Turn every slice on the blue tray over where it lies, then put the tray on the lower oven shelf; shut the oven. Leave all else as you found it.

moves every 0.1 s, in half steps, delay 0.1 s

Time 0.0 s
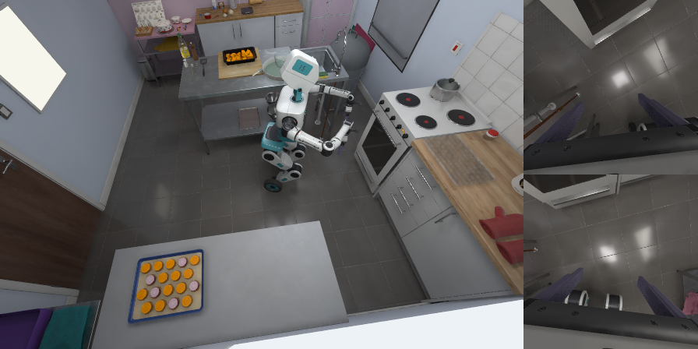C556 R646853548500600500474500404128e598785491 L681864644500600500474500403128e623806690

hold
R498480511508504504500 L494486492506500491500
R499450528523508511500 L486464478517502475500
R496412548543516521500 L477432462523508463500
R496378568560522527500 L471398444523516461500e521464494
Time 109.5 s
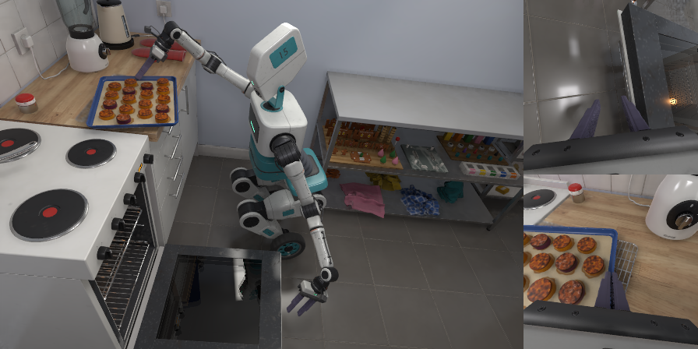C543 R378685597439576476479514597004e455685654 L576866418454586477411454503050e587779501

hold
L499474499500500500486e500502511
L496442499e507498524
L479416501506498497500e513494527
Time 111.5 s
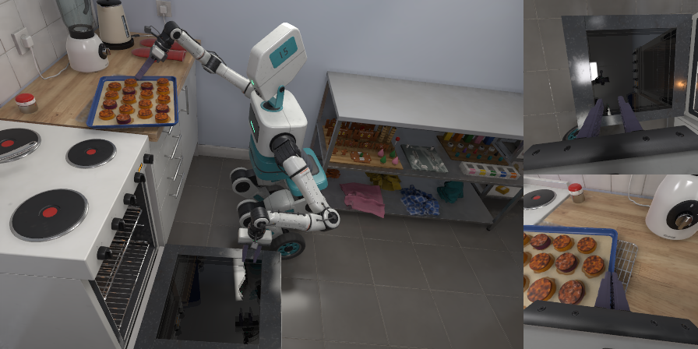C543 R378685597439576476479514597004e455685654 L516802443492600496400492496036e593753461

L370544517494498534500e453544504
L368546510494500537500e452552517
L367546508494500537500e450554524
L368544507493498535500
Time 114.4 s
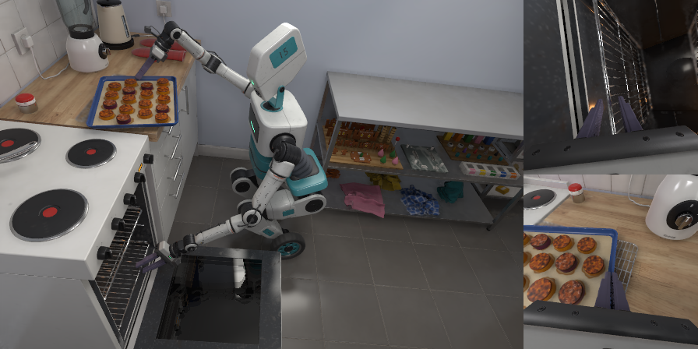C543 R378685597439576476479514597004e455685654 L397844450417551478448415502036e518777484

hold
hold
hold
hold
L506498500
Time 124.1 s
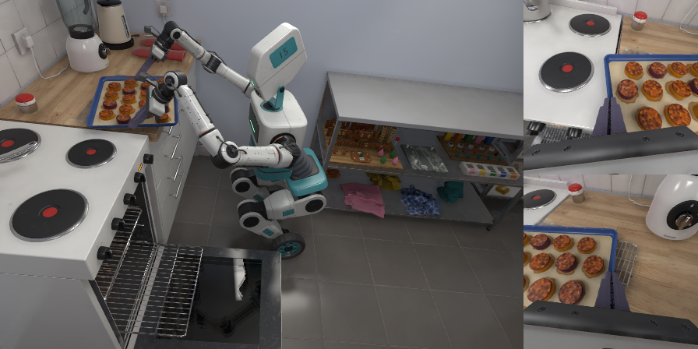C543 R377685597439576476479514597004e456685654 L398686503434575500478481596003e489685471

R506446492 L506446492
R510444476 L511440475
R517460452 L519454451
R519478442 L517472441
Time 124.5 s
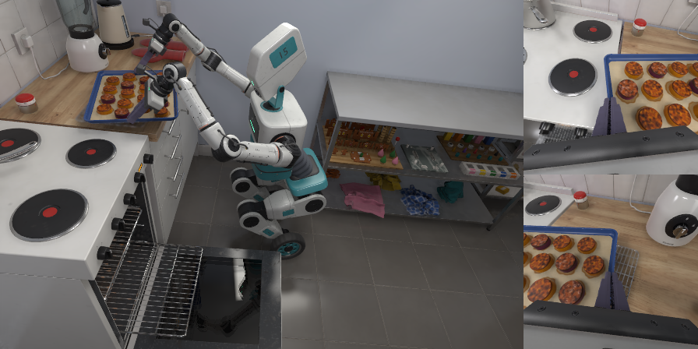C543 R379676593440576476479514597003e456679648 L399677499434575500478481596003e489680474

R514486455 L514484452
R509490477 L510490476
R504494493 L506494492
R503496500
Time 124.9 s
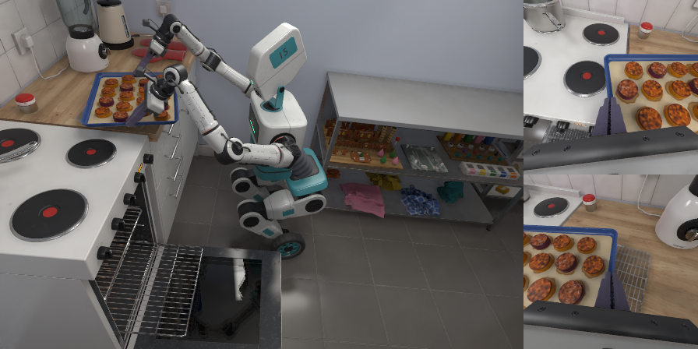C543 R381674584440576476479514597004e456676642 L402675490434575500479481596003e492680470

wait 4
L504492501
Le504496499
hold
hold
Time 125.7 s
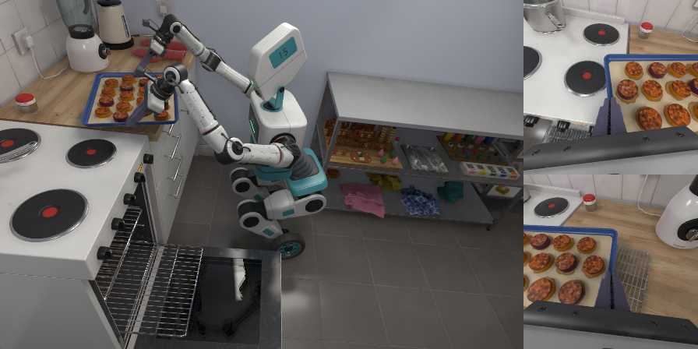C543 R381675584440576476479514597004e456676642 L402675490434575500478481596003e493679470

L503496500501500501500
hold
L503494500 B500500504
B500500513
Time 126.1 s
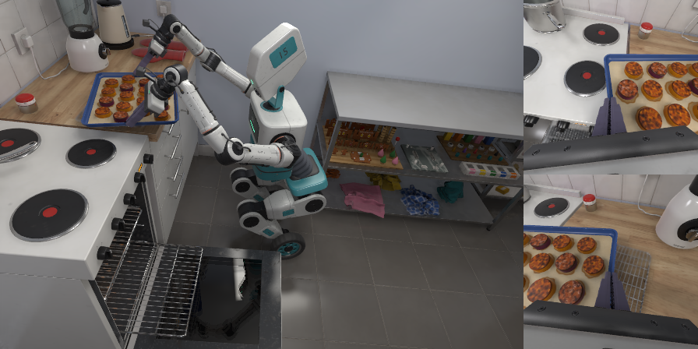C543 R381675584439576476479514597004e456676642 L402675490434575500478481596003e493680469

B500500523
R503494497 B500500532
L504494499 B500500540
L504494499 B500500548
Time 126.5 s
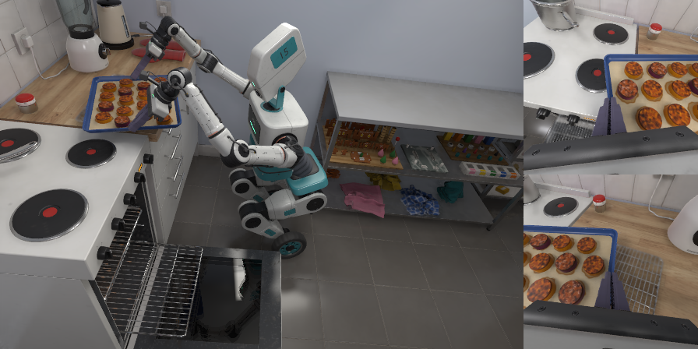C543 R380675574441576472473514595004e452676636 L407675481434575496472481594003e499680466

L504494499 B500500555
R503496500 B500500562
R503496500 B500500567
B500500572
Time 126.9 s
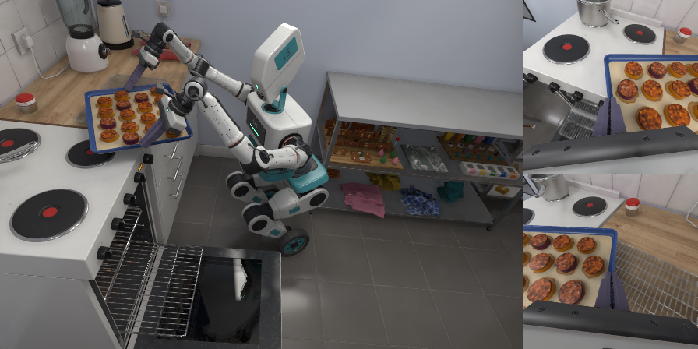C543 R383675546447576463457514589004e443676619 L424675459436575485457480588003e518680459

L504494501 B500500576
B500500579
B500500581
R503494503 B500500581
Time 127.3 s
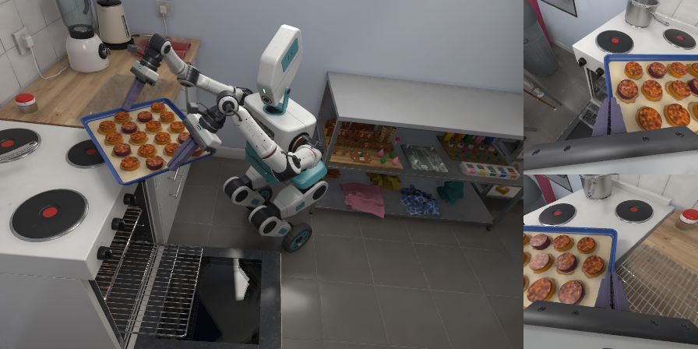C543 R393675508457576452438514577004e435676593 L453675433441575471438480576003e544680455

B500500580
B500500579
B500500577
R501494501501500501500 B500500573
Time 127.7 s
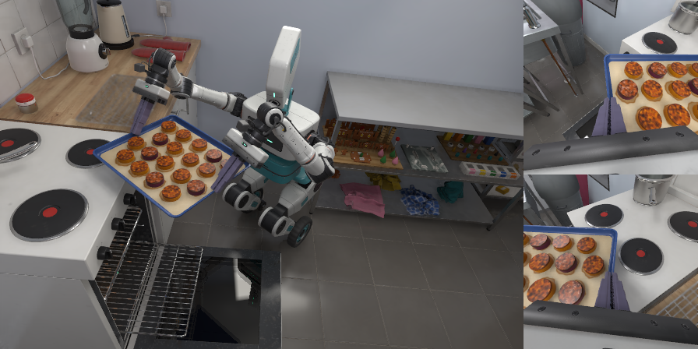C543 R414675472470576442421514560004e433676564 L490675414449575458422480559003e573680457

R500494503 B500500568
L500492503 B500500562
R500496506 B500500555
B500500548
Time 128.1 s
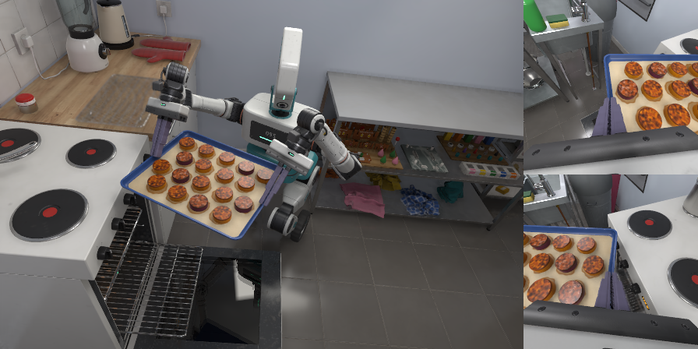C543 R437674446482576438410514542004e438676540 L525675405459575448411480541003e597680465

L500494503 B500500541
B500500533
R499496504 B500500523
L497494503 B500500514
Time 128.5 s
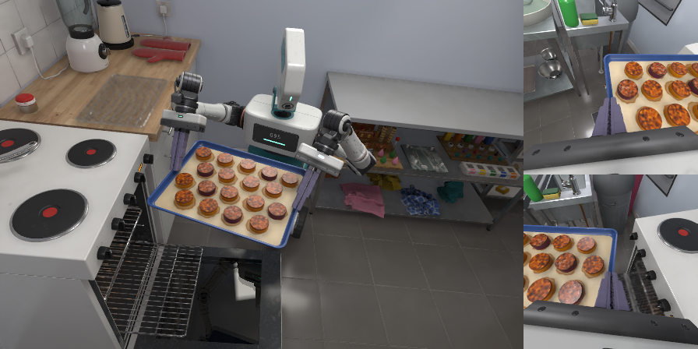C543 R455675433490576436406514530004e443676526 L546675404466575443407480530003e610679471

R496496504
hold
hold
hold
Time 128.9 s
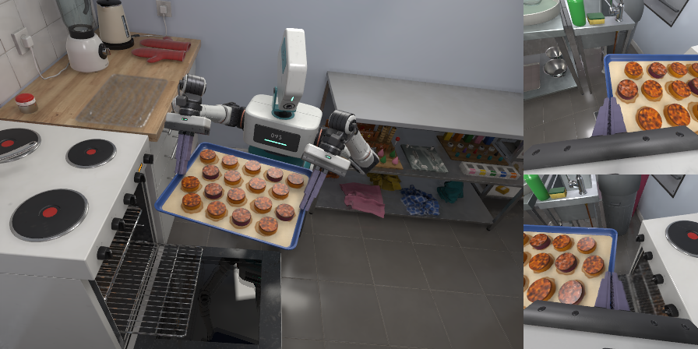C543 R457675431492576436405514528004e444676524 L550675404468575443406480527003e612679473

R501496501 L503496503
R507502499 L507502501
R514512494501498501500 L516510499
R525526486 L530524493499498501500
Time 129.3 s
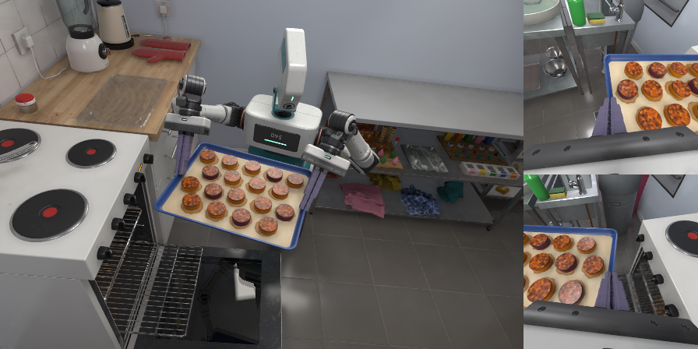C543 R458675430492576436405514528004e444677524 L550676404468575442406480527003e613680473

R538540479500496503500 L542538489499498501500
R551556469500494503500 L557554483499496501500
R561566462501494501500 L567564482500494500500
R565572461501494501500 L572570482500494500500
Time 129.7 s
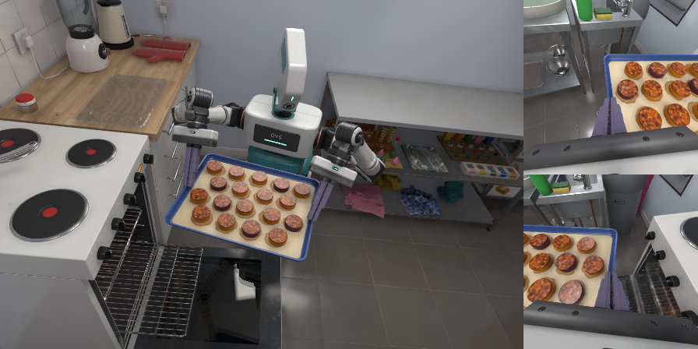C543 R466684425494576435404514525004e444682520 L559685401469575441405480525003e622688471

R568572461500492500500 L572570482500494500500
R568572461500492500500e521534476 L572570482500494500500
R567572459500492503500e527532476 L572570482500494500500
R567572462500494503500e533532473 L572572482500494500500
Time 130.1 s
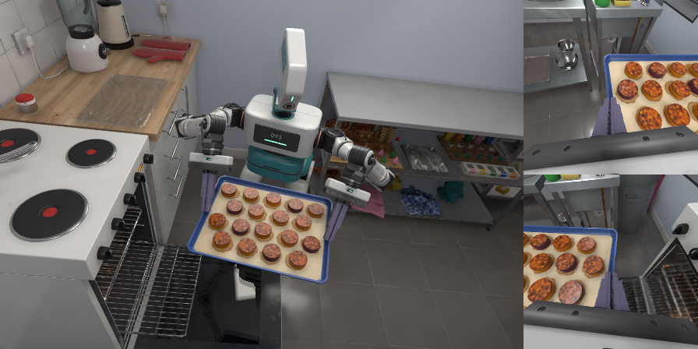C543 R480701415498576435403515520003e449690514 L574702396472575440404480520003e636701474

R564572462500494503500e534532475 L571572483501494501500
R561576465500494503500e534534477 L565576486501494501500
R558580468499494501500e531540480 L562580489500494500500
R551588475500494500500e521546484 L555586496500494500500e549534535
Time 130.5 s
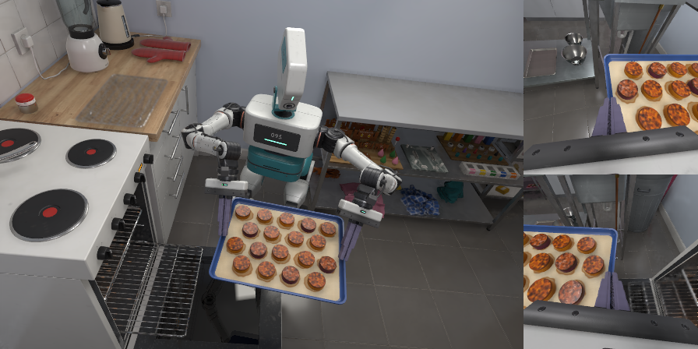C543 R495719407500576435402514516004e456698508 L589719392475575439403480515003e648710480

R542592483501494501500e514546489 L547590502500494500500e547530538
R533596493500496503500e506550494 L537594509500496500500e542524540
R527602501500496503500e499554499 L530600513500496500500e524512521
R514600511e486552506 L517598520e528520534
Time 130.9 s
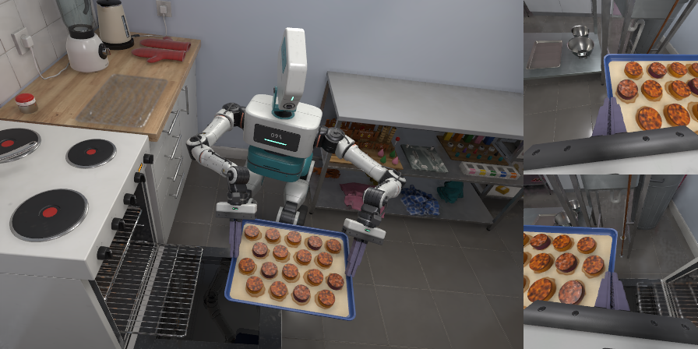C543 R504740402503576435402514512003e460709505 L600740391477575438403480511003e658717488

R504598518500498503500e480556514 L506598528
R493600527e473554518 L496598533
R487602532501498501500e467554524 L489598537501500501500
R480598537e465550527 L483596540
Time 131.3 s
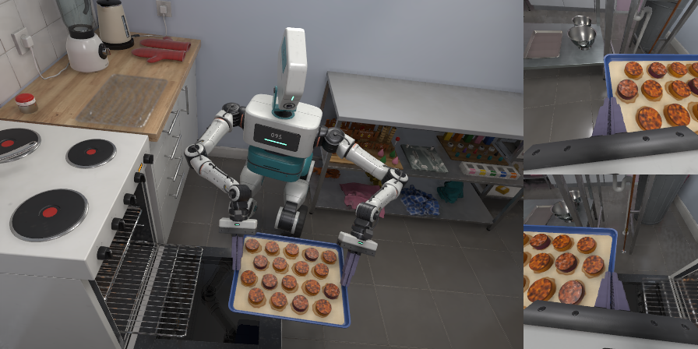C543 R506763405504576435401514510004e456721507 L602763396479574437402480510003e664722496

R477594540e466550531 L479592541
R476596541e470550532 L476594541
R474596542e473546532 L477594542
R474596542e476542532 L477594542
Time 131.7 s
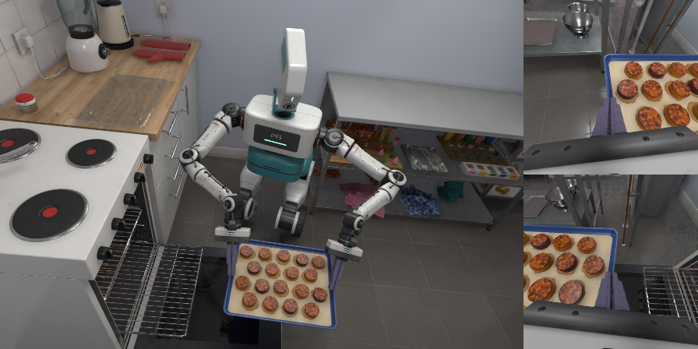C543 R502785413505576435401514509003e449733514 L597786404479574437402480509003e665727499

R476594541e480542534 L476592541
R476594541e484544535 L476592541
R477590540e489542534 L477588540
R480578534e491534528 L482576535
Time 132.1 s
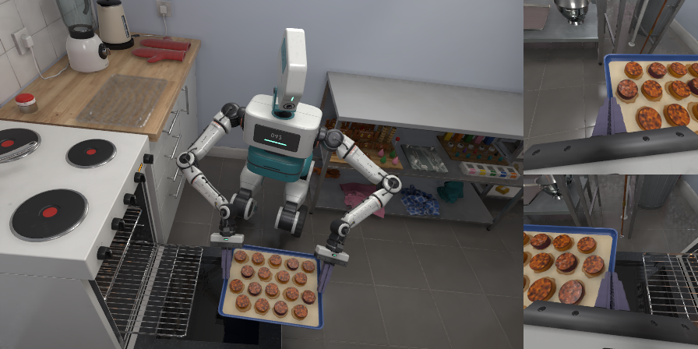C543 R496807422505576435401514509004e444743522 L592807413479574437402480509003e663735500

R484560527e496526521 L486560528
R489540520e497516514 L489538520
R493522513e499510510 L493522513
R497506506e499504504 L497506506500500500500
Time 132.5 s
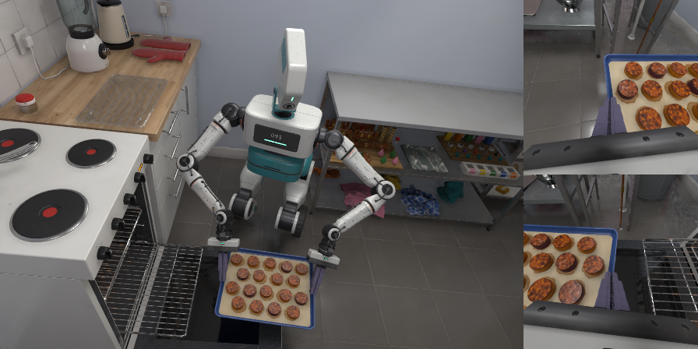C543 R493822428505576435401514510004e443749527 L589822419479575437402480509003e660743500

R499498501 L500498503
hold
hold
hold
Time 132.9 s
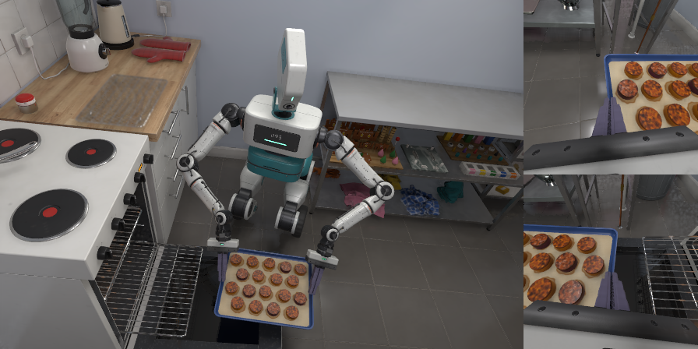C543 R493823429505576435401514510004e443750527 L588824419479575437402480509003e660743500

hold
R499496499 L500494500
R497496497
hold
R497494500497500503500 L500494500
hold
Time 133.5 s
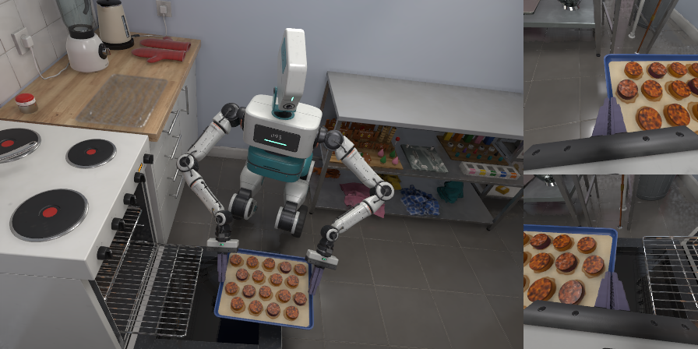C543 R492824428505576435401514509004e443750527 L588824419479575437402480509003e660744500

hold
Re503508506
R500494500e508528517
Re515546527
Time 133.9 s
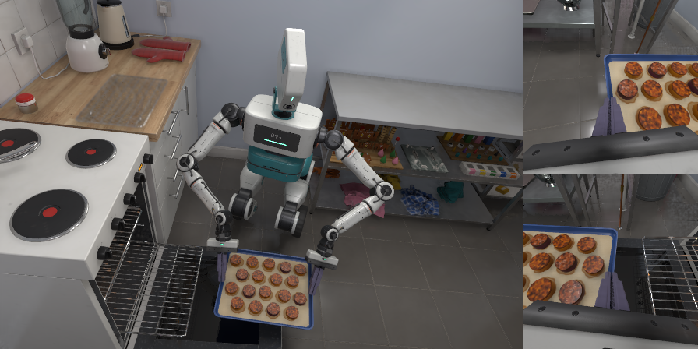C543 R492823428505576435401514509004e443751528 L588824419479575437402480509003e659744500

Re521552530
Re524548530
Re528546528
Re532546527
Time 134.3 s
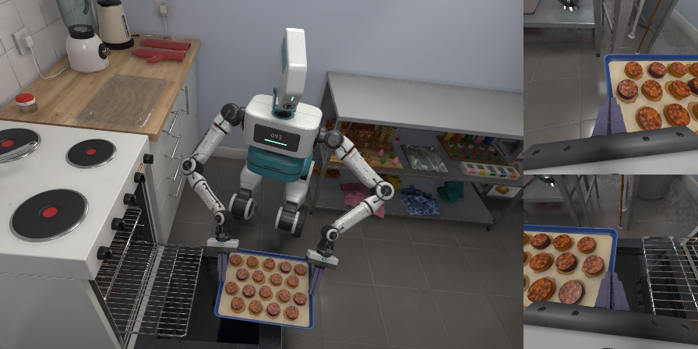C543 R492823428505576435401514509004e448761534 L588824419479575437402480509003e659743500

Re538546527
Re542544526
Re547540524
Re551536523
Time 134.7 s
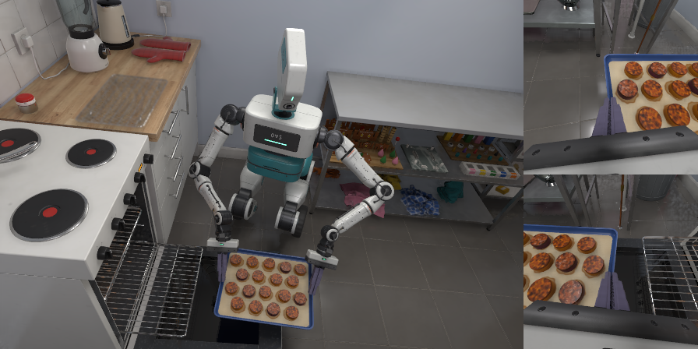C543 R492823428505576435401514509004e456770539 L588824419479575437402480509003e659743500

Re554534520
R497496500e549528516
Re530516510
hold
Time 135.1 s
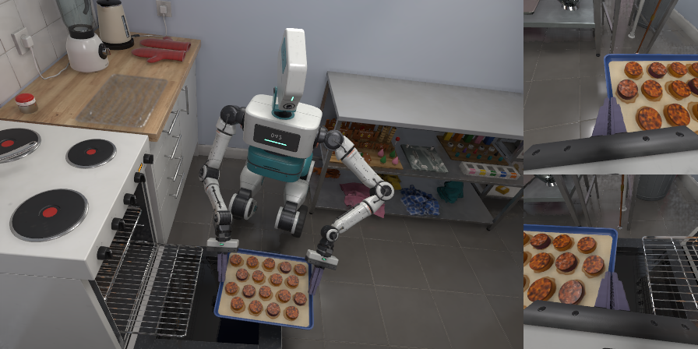C543 R492824428505576435401514509004e466778544 L588824419479575437402480509003e659744500

hold
R487496501 L490496501
R469500503 L473498501
R443504503 L446502503
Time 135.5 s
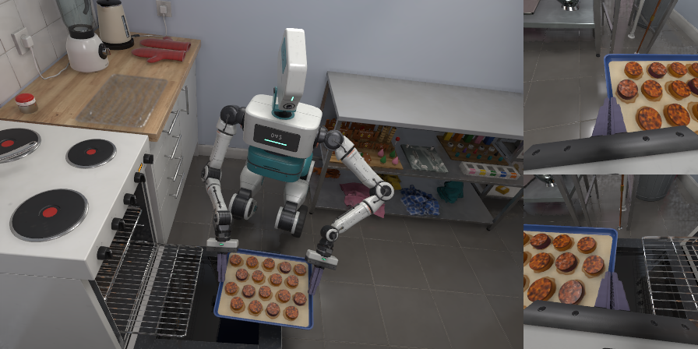C543 R492824428505576435401514509004e467778544 L587824419479575437402480509003e659744500

R422506504 L426506503
R408508507 L411508504
R402510507497502503500 L407508503
R402510507 L405508504500502503500
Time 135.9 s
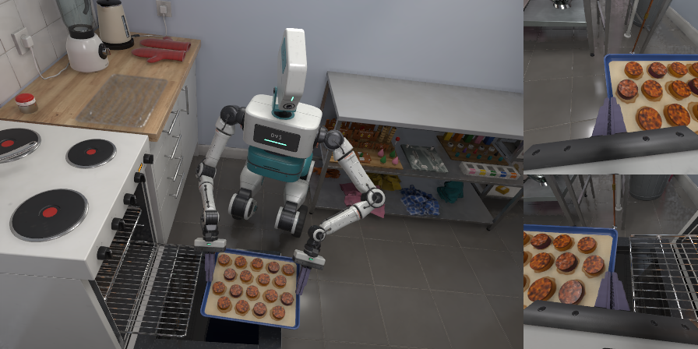C543 R476826429505576435401514509004e459777547 L572826420479575437402481510003e649752496

R402508507500502503500 L405510504e428532476
R401508505 L404510505e422528476
R400510507 L404508503
R401512508499502504500 L405508504
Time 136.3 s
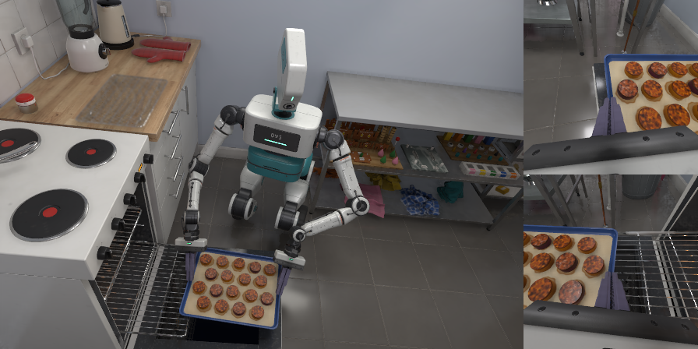C543 R456829430505576435402515510003e450773550 L551830420478575437402480510003e633760491

R402510507 L405506504
R405510507 L409510505
R412512505 L418512505501502501500e419510493
R434520504500502503500 L438520503e435506497
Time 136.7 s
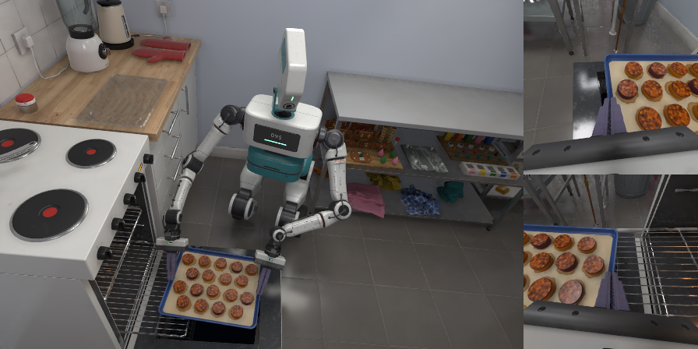C543 R435833432504575435402514511004e444768549 L531833421478575437403480511003e614766489

R455526503 L460526503e452508503
R476524501 L482526504e470508504
R486514500 L490514501499500501500e484504504
L497504503e493502501
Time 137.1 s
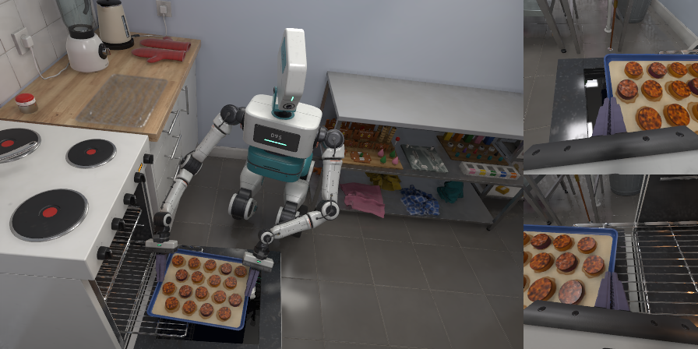C543 R425839432504576435402515511003e444766546 L520839421478575438403480511003e603767490

R496500501 L501498501e500502500
Le503502500
hold
R500496500
hold
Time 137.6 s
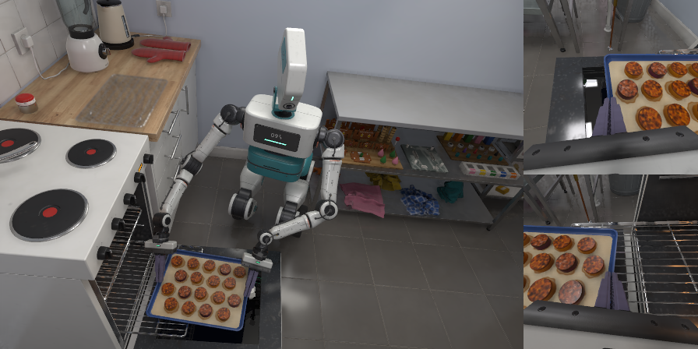C543 R424839432504576435402514511003e444766545 L520840421478575438403480511003e602767490

hold
R499496501
hold
R500496500
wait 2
R500496500499500501518
R499498499500500500500
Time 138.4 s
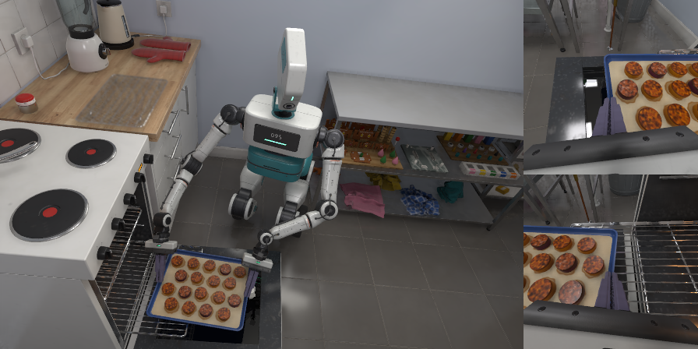C543 R425839432503576435402514511003e444766545 L520840421477575438403480511003e602767490

hold
hold
R499498501
hold
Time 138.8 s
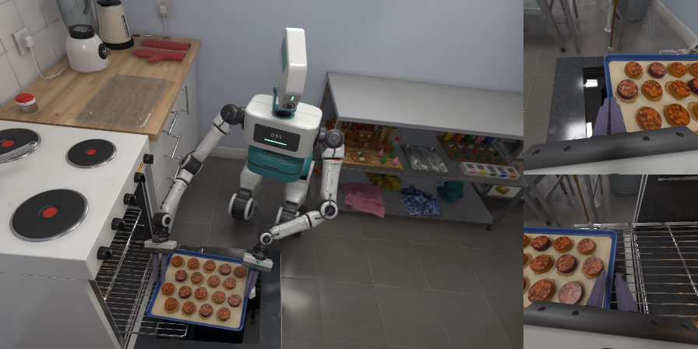C543 R424838432503575434402514511021e444766545 L520840421478575438403480511003e602767490

hold
R500496508
R499486518
R518474530499498501500
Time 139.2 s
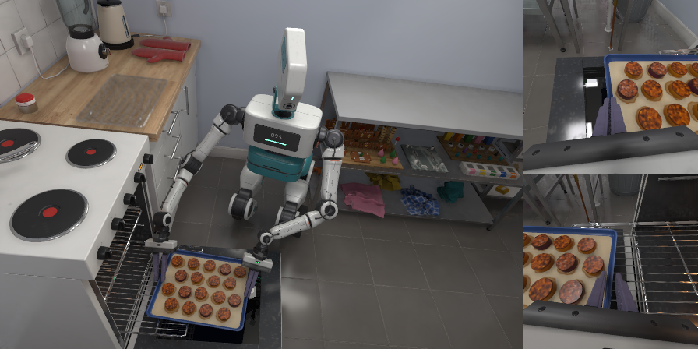C543 R424838433503576435402514512021e444766546 L520840421478575438403480511003e602767490

R555464535496496501500
R592470533493496499500 L496496501
R613482526493494499500 L492496503
R624490526492496497500 L482496504
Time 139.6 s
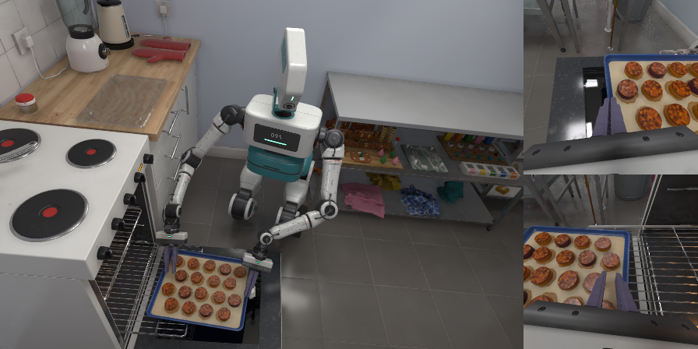C543 R438832440504573432401514509021e441770559 L520840421478575438403480511003e602767490

R622488534492498497500 L472496506499500501500
R610482551493502496500 L462496507
R599474568493508493500 L458496508499500501500
R583470584496514490500 L456496510
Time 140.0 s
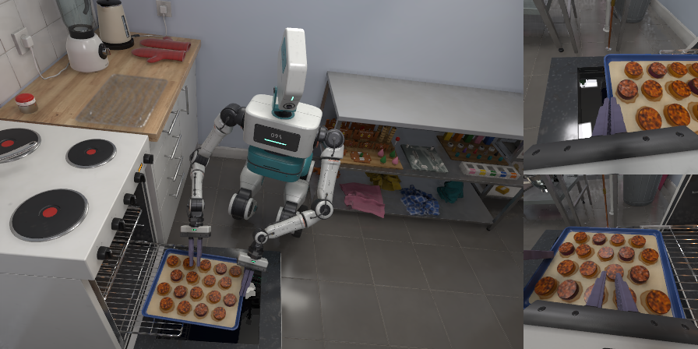C543 R463828450505569428402517508021e449778571 L514840422478575438402480510003e597768491

R568466593499516490500 L456496510499500501500
R552466603504516493500 L458496508499500501500
R539470613513516499500 L460496508
R518478617525512509500 L470496507
